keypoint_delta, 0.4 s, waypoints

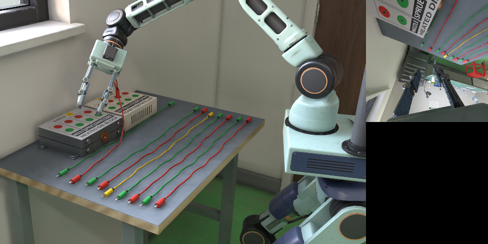R -235 464 1162, -21 63 -75, 93 37 6, 42. Base. Camera 640, 1 40 92, 100 -3 0

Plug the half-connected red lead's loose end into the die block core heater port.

R505577449468476506470449463
